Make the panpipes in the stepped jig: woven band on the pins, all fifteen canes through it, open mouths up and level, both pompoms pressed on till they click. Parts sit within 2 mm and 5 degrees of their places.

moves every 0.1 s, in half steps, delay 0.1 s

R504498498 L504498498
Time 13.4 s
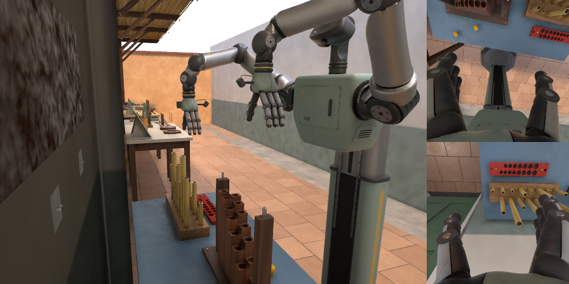C512 R472550574501600499540499409126t500425645i523574647m500574647r477574647e534459613 L539526473500600500460500592126t500576645i523426647m500426647r477426647e596446422

R504494498 L504496498
R504486498e496490495 L504488498e496490502
R502476499e497478497 L504476498e496478502
R502466499e497466497 L504466500e496468502
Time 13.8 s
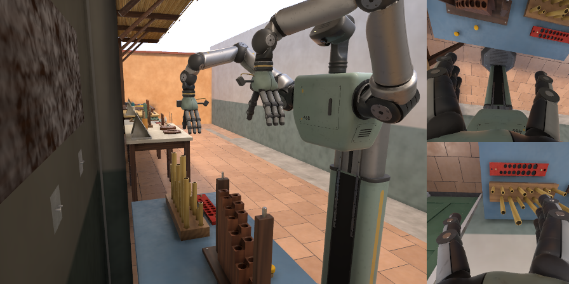C512 R472548574501600499541499409126t500425645i523574647m500574647r477574647e534458613 L539524473500600500460500592126t500576645i523426647m500426647r477426647e596445422

R504456500e498460495 L504458500e498462501
R504448498e499456494 L504450498e500456504
R504450498e498456495 L502450499e500456504
R504452498e498458495 L502454499e497458503
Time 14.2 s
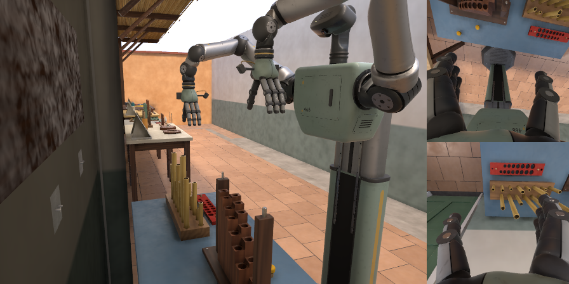C512 R472539574501600499541499409126t500425645i523574647m500574647r477574647e534450613 L539514474500600500460500592126t500576645i523426647m500426647r477426647e596436422

R502456499e497460497 L504458498e496460502
R502456499e497460497 L504458498e498460501
R504460498e497460497 L504462498e497462499
R504458498e497458497 L504460498e496460502
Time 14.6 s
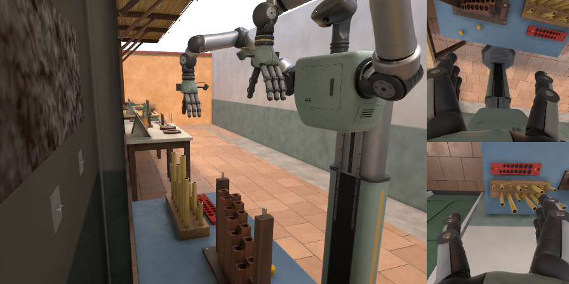C512 R472529574501600499541499409126t500425645i523574647m500574647r477574647e534441613 L539505474500600500460500592126t500576645i523426647m500426647r477426647e596427423

R504456498e496458495 L504456498e496460502
R504456498e497458497 L504458498e496460502
R504458500e497460497 L504460498e496460502
R504456500e497458497 L504458498e498458501
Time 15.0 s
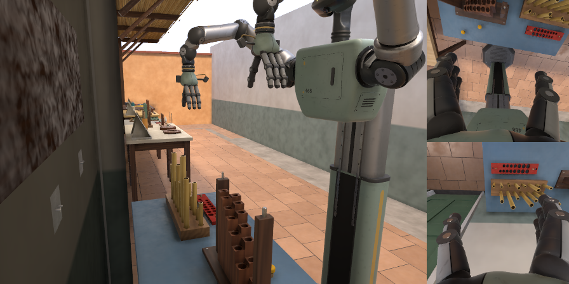C512 R472521574501600499541499409126t500425645i523574647m500574647r477574647e534432613 L539496473500600500460500592126t500576645i523426647m500426647r477426647e596418423

R504454498e496458495 L504454498e498458501
R504456498e496458495 L504456498e496458502
R504456498e496458495 L504458498e496460502
R504458498e496460495 L504460500e496460502
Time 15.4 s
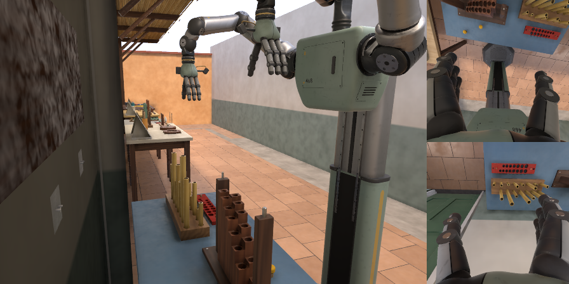C512 R472511574501600499541499409126t500425645i523574647m500574647r477574647e534422613 L539487473500600500460500592126t500576645i523426647m500426647r477426647e596409423

R504456498e496460495 L504458500e496460502
R504456498e496458495 L504456498e496460502
R504460498e496460495 L504462498e496462500
R504470498e492466497 L504472498e493466499
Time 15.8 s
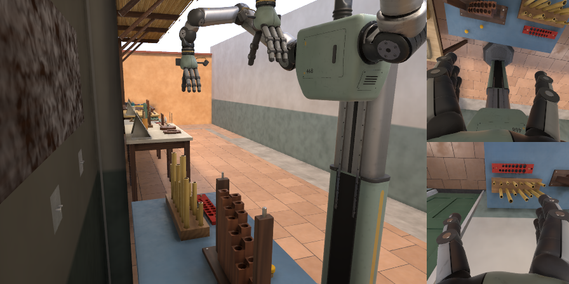C512 R472502574501600499541499409126t500425645i523574647m500574647r477574647e534413613 L539478474500600500460500592126t500576645i523426647m500426647r477426647e596400423

R504482498e493480499 L504482498e493478499
Re495492498
hold
hold
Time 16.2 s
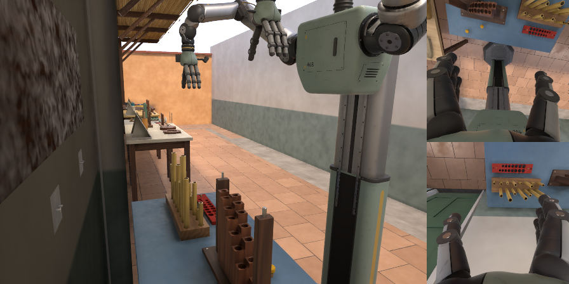C512 R472499574501600499540499409126t500425645i523574647m500574647r477574647e533408614 L539475474500600500460500592126t500576645i523426647m500426647r477426647e595395422

R504496500
hold
B501501499
B506508497
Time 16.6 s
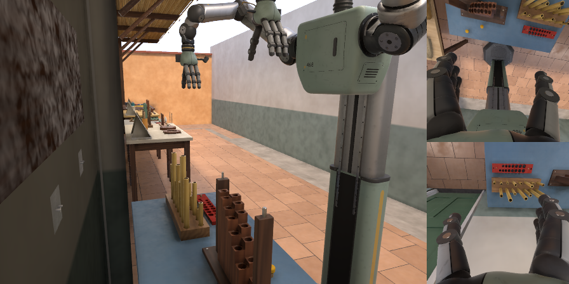C512 R472499574501600499540499409126t500425645i523574647m500574647r477574647e534408614 L539475474500600500460500592126t500576645i523426647m500426647r477426647e595395422

B514520493
B522531489
B528540486
B533546484
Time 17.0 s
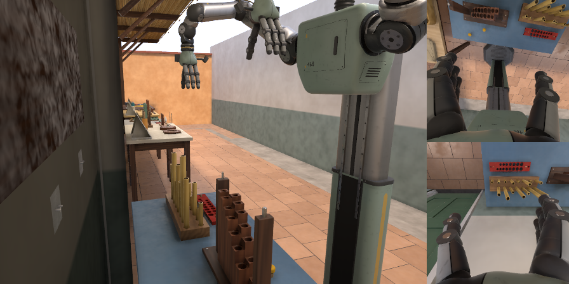C512 R471499568501600499538499408126t500425645i523574647m500574647r477574647e533408606 L536475466500600499462501593126t500576645i523426647m500426647r477426647e592395413

B535549482
B533546483
B530542484
B524534487
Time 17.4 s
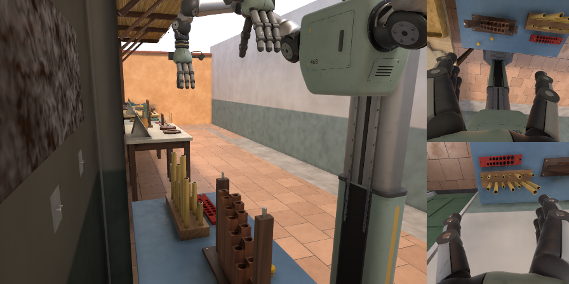C512 R468499548501600500533500406126t500425645i523574647m500574647r477574647e532408586 L527475442500600500467500594126t500576645i523426647m500426647r477426647e581395391

B517524491
B509512496
hold
hold
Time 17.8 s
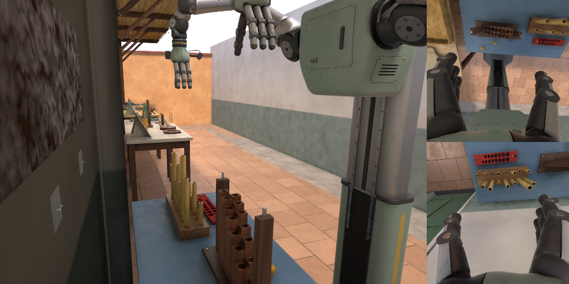C512 R466499541501600500531500405126t500425645i523574647m500574647r477574647e532408576 L523475434500600500469500595126t500576645i523426647m500426647r477426647e574395379

hold
hold
R499498492
hold
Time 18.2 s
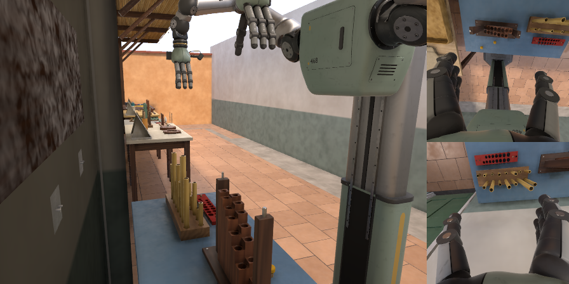C512 R467499544501600499531499405126t500425645i523574647m500574647r477574647e532408576 L524475437500600500469500595126t500576645i523426647m500426647r477426647e574395379

hold
hold
hold
R505498502 L505498502
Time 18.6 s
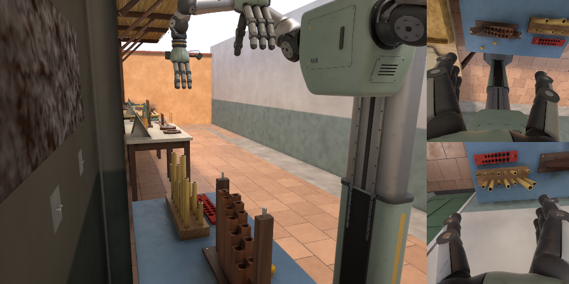C512 R466499542501600499531499405126t500425645i523574647m500574647r477574647e532408576 L523475436500600500469500595126t500576645i523426647m500426647r477426647e574395379

R503498501
R502498505
R503498516501498502500
R505500531502498504500
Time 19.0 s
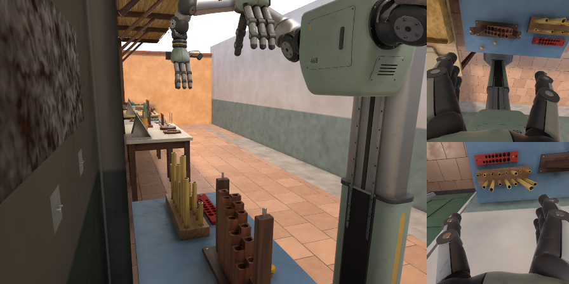C512 R466499544501600499532499405126t500425645i523574647m500574647r477574647e532408576 L524475436500600500469500595126t500576645i523426647m500426647r477426647e574395379

R508502547502498505500
R509504560502496505500e521504523
R513508569502494505500e526504524
R516512576502494505500
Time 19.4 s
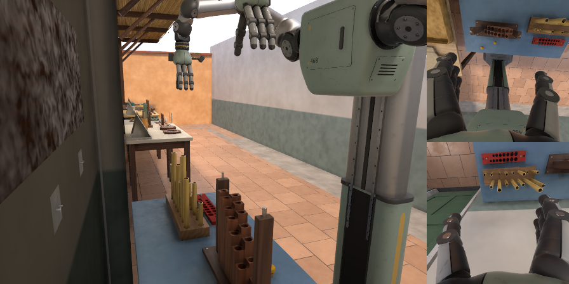C512 R467501555497600500534501406126t500425645i523574647m500574647r477574647e536410582 L524475436500600500469500595126t500576645i523426647m500426647r477426647e574395379

R521520578504492505500
R527528580504490505500
R531538580503488503500e536528541
R538548575503486501500
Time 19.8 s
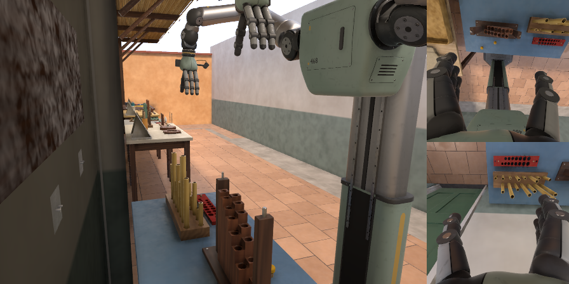C512 R471507573494600502541504409126t500425645i523574647m500574647r477574647e544414591 L524475436500600500469500595126t500576645i523426647m500426647r477426647e574395379

R543558568503482501500
R545566557502478499500e532550543
R545576542499476498500e527560541
R546586525498472496500e521566537
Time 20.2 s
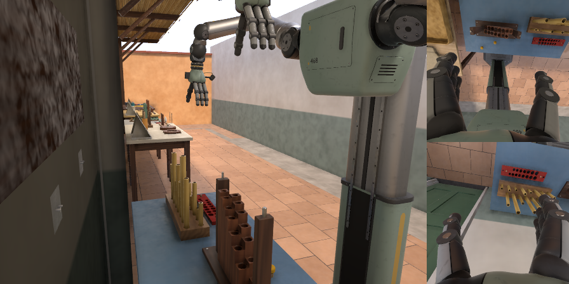C512 R479520587493600501554504416126t500425645i523574647m500574647r477574647e552423600 L524475436500600500469500595126t500576645i523426647m500426647r477426647e574395379

R543588509498468496500e516568530
R541590495498464496500e507574525
R539590479498460496500e500574520
R535590465498458496500e493574514
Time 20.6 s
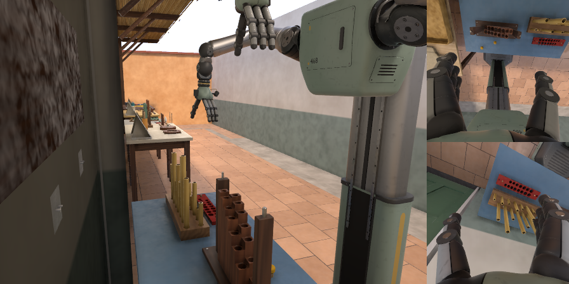C512 R488541588496600497574501432126t500425645i523574647m500574647r477574647e557438608 L524475436500600500469500595126t500576645i523426647m500426647r477426647e574395379

R528584455498456496500e486572508
R524576446499454498500e482566504
R520570441499452498500e476562500
R515560441500452500500e471554493
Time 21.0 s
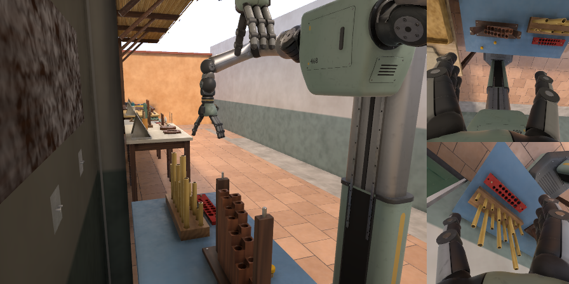C512 R493559577500600495592498462126t500425645i523574647m500574647r477574647e554452610 L524475436500600500469500595126t500576645i523426647m500426647r477426647e574395379

R514552442500454500500
R512542442501456502500
R509536446503458501500
R507530451503460501500e467530484 Le497498503
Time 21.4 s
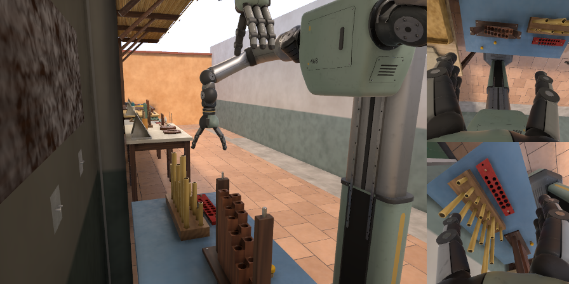C512 R496570565501600496600499496126t500425645i523574647m500574647r477574647e549463608 L523475436500600500469500595126t500576645i523426647m500426647r477426647e574395379

R504522459503464501500e469518485
R500518461503464503500e469514485
R503514468503472503500e474514485
R506508478503480501500e483508490
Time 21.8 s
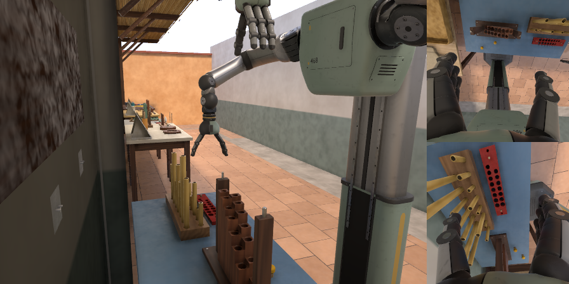C512 R496575557501600498598500522126t500425645i523574647m500574647r477574647e542468604 L524475436500600500469500595126t500576645i523426647m500426647r477426647e574395379

R503504483501484502500
R502502490501490502500
hold
hold
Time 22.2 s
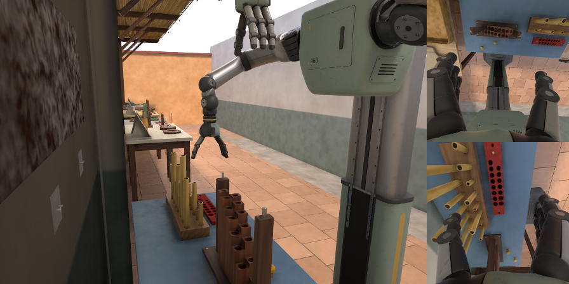C512 R496576554500600499595500532126t500425645i523574647m500574647r477574647e540469603 L524475436500600500469500595126t500576645i523426647m500426647r477426647e574395379

hold
hold
R504498498
R505496498
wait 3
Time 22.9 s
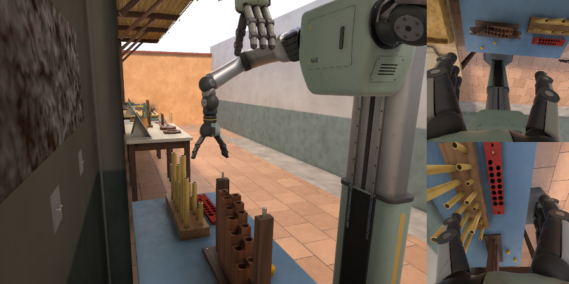C512 R496576554500600499595500532126t500425645i523574647m500574647r477574647e540469603 L524475436500600500469500595126t500576645i523426647m500426647r477426647e574395379

R501506497t500502500i500498500m500498500r500498500 L503502492500496500500
R501520497502500499500t500506500i500494500m500494500r500494500 L504508485502492499500e507500495
R502544499t500509500i500491500m500491500r500491500 L506516473502486499500e516500486
R504568498t500510500i500490500m500490500r500490500 L508522459502480499500e512508473
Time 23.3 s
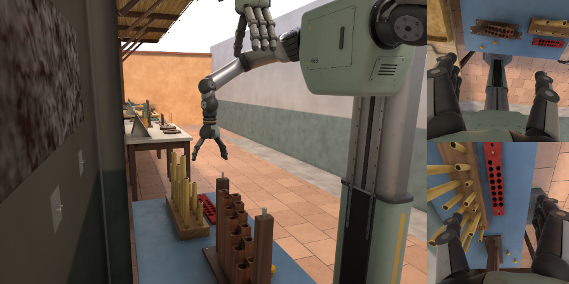C512 R496580554500600500595500532123t500429645i523569647m500569647r477569647e539470602 L524476434501600500465500594126t500576645i523426647m500426647r477426647e575395378

R504588498t500510500i500490500m500490500r500490500 L510530448504472498500e507520457
R502598499t500508500i500490500m500490500r500490500 L508536440504468498500
R502604499t500506499i500489499m500489499r500489499 L508538435504466498500
R502604499t500506499i500490499m500490499r500490499 L508540435504464498500
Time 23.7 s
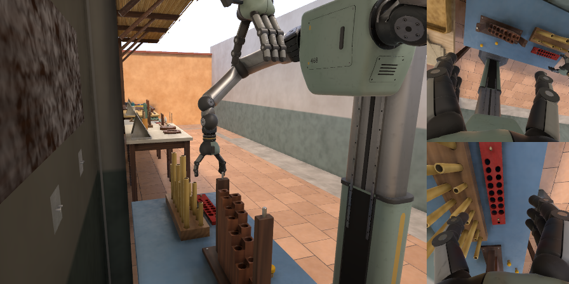C512 R496600554501600500595499532100t500439646i523557647m500557647r477557647e534478598 L525483423501600503446498584126t500576645i523426647m500426647r477426647e578398369

R503596501t500506500i500496500m500496500r500496500e476550465 L509540437504464498500
R503584501t500508499i500497500m500497500r500497500 L511538436502466499500
R502558499t500500501i500497500m500497500r500497500 L511536436502466499500
R504536498t500510501i500491500m500491500r500491500 L512538438504466498500
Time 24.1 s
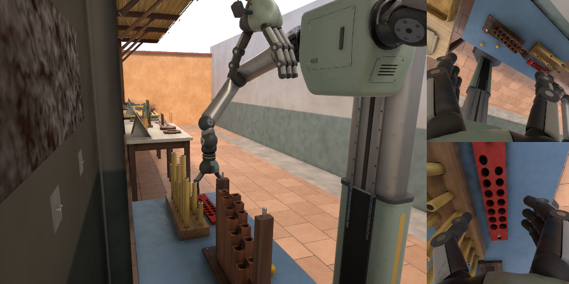C512 R496620554501600500595499532086t500446645i523550646m500550646r477550646e530489591 L526492409501600506425497567126t500576645i523426647m500426647r477426647e582406358

R502516499t500500499i500499500m500499500r500499500 L511540436503466497500
Rt500504499 L508540435503466497500e521532464
L509538437504464498500e525532467
L509538437502464499500e527534466
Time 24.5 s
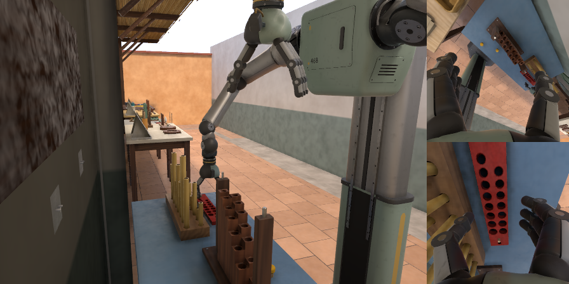C512 R496624554500600500595500532080t500449645i523547646m500547646r477547646e529492588 L528501395502600510410497544126t500576645i523426647m500426647r477426647e588414349

L509538437502466499500e526534469
L509538437504466498500
L509540437504466498500
L511540436504464498500
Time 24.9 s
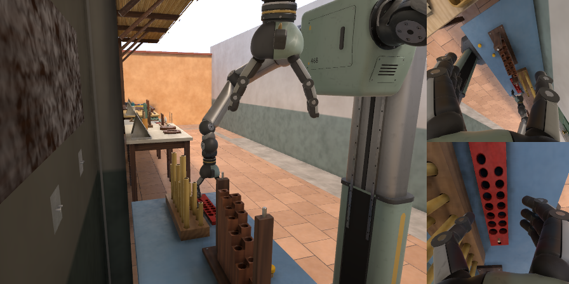C512 R496624554500600500595500532080t500450645i523548646m500548646r477548646e529492588 L529509382500599513402497519126t500576645i523426647m500426647r477426647e594422341

L509538437502464499500
L509538437501466497500
L510538439503466497500
L509538441504466498500
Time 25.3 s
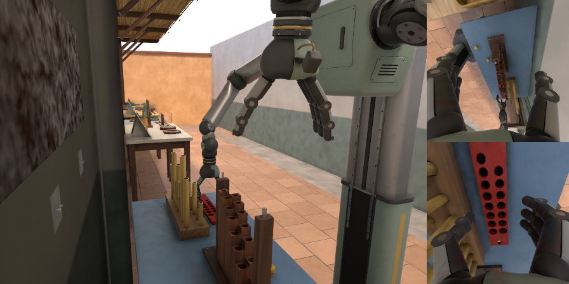C512 R496623554500600500595500532080t500450645i523548646m500548646r477548646e529492588 L531518368498599515400499493126t500576645i523426647m500426647r477426647e601430336

L508532448502470499500
L507526457502476499500
L507518471500484500500
L505510482500490500500
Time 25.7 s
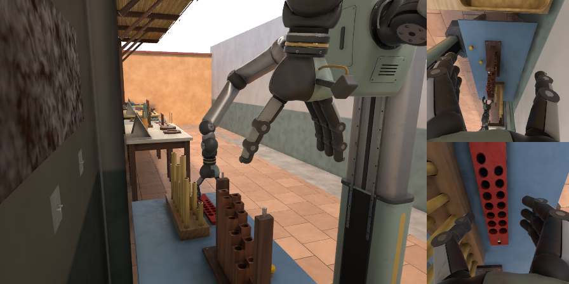C512 R496623553500600500595500532080t500450645i523548646m500548646r477548646e529492588 L532525357496599516404501471126t500576645i523426647m500426647r477426647e606437332

hold
L502500499
hold
hold
hold
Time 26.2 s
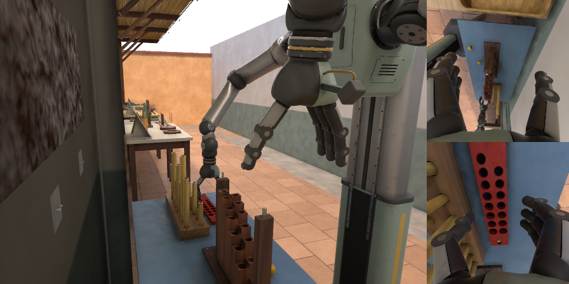C512 R496623554500600500595500532080t500450645i523548646m500548646r477548646e529492588 L532526356496599516405501469126t500576645i523426647m500426647r477426647e607438332

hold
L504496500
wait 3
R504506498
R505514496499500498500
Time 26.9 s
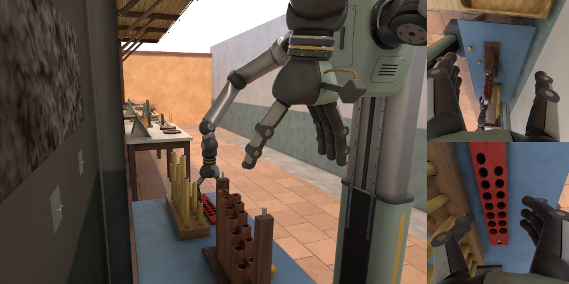C512 R496624554500600500595500532080t500450645i523548646m500548646r477548646e529492588 L532526356496599516405501470126t500576645i523426647m500426647r477426647e607438332

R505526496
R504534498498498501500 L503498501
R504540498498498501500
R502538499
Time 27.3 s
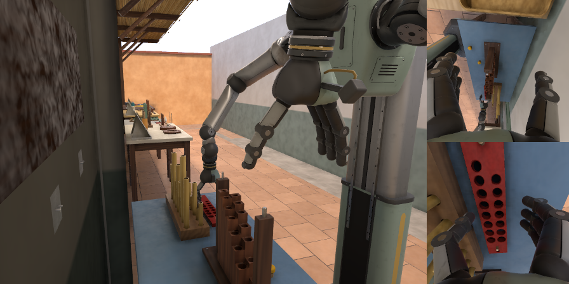C512 R497630553501600499595499532080t500450645i523548646m500548646r477548646e528496586 L532526356496599516405501470126t500576645i523426647m500426647r477426647e607438332

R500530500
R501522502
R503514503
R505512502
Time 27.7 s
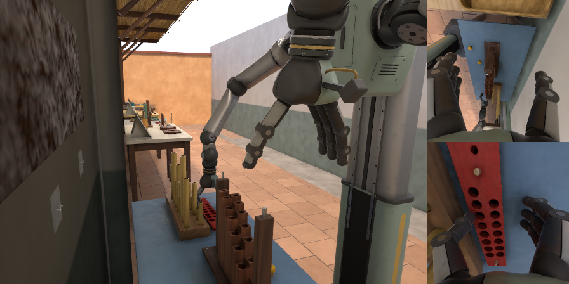C512 R496635552499600498595501532079t500451644i523548646m500548646r477548646e528500583 L532526355495599516405501470126t500576645i523426647m500426647r477426647e607438332

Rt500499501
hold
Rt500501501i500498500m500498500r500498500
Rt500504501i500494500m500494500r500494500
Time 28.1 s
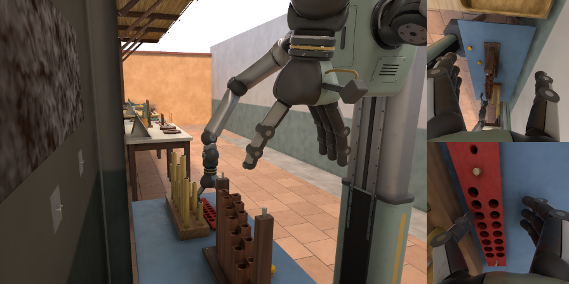C512 R496635552498600498595502532079t500451644i523548646m500548646r477548646e529500583 L532526355495599516405501470126t500576645i523426647m500426647r477426647e607438332

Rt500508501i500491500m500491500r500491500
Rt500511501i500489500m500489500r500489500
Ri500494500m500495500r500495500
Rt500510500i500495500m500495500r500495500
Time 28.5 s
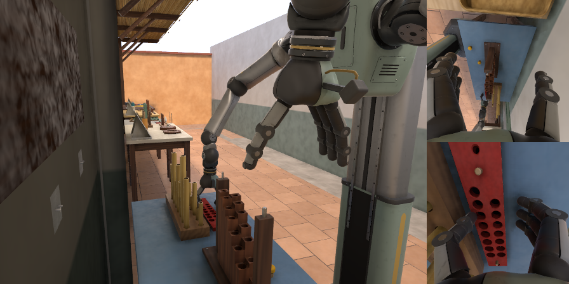C512 R496635552498600498595503532066t500455644i523538646m500538646r477538646e528500583 L532526355495599517405501469126t500576645i523426647m500426647r477426647e607438332

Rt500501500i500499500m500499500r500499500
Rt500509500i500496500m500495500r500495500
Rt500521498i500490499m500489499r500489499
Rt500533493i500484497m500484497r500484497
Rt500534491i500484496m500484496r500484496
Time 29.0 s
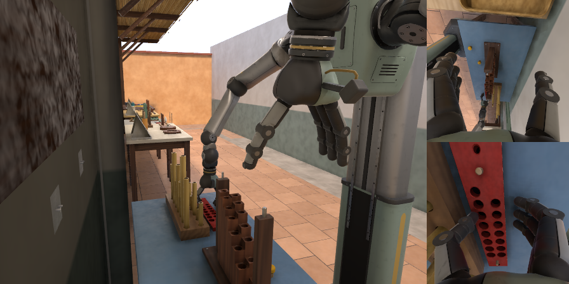C512 R496635552498600498595503532056t500459644i523533646m500533646r477533646e528500583 L532526355495599516405501469126t500576645i523426647m500426647r477426647e607438332

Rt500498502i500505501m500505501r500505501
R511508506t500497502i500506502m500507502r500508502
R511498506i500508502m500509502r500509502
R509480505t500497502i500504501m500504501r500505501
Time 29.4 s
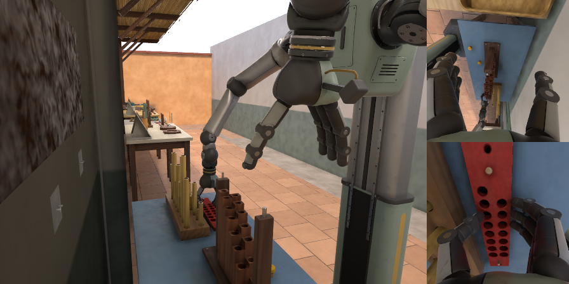C512 R496635552499600498595501532046t500467644i523531646m500530646r477530646e528500583 L532526355495599517405501469126t500576645i523426647m500426647r477426647e607438332

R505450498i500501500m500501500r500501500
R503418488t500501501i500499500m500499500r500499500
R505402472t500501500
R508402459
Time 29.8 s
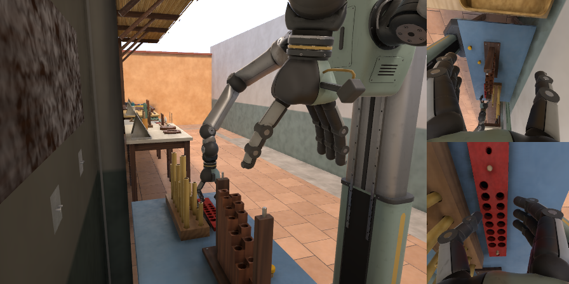C512 R497625551500600499595500532053t500464646i523534647m500534647r477534647e529494588 L532526356496599516405501470126t500576645i523426647m500426647r477426647e607438332

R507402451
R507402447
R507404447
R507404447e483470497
